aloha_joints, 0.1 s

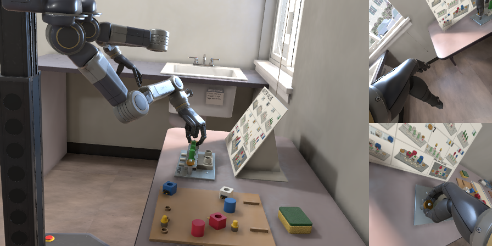R joints -19 45 -47 58 -5 -94 92, 532 44 61, 0 0 -100, 80 -60 0, 21, tips 14 29 124, 24 65 125, 6 65 125, -10 40 60, -21 39 54. L joints 16 83 99 123 -54 -114 -136, 244 439 205, 0 0 -100, -100 0 0, 96, tips 15 12 123, 21 -106 124, 4 -106 125, -13 -107 122, -28 -104 102. Torso joints 577. Base. Camera 305 -1387 556, 12 95 -28, 99 -10 8
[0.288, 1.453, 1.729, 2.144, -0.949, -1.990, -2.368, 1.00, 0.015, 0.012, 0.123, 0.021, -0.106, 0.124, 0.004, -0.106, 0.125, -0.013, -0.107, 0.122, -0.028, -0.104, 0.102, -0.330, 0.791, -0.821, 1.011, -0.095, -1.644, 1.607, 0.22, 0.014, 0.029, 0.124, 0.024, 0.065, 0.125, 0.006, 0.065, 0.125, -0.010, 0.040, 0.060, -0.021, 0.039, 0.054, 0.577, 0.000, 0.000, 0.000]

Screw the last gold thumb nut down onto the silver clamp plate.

[0.286, 1.453, 1.728, 2.148, -0.950, -1.992, -2.370, 1.00, 0.015, 0.012, 0.123, 0.021, -0.106, 0.124, 0.004, -0.106, 0.125, -0.013, -0.107, 0.122, -0.028, -0.104, 0.102, -0.359, 0.811, -0.796, 0.969, -0.097, -1.679, 1.662, 0.22, 0.015, 0.028, 0.124, 0.024, 0.066, 0.125, 0.006, 0.067, 0.125, -0.010, 0.040, 0.061, -0.021, 0.039, 0.055, 0.577, 0.000, 0.000, 0.000]
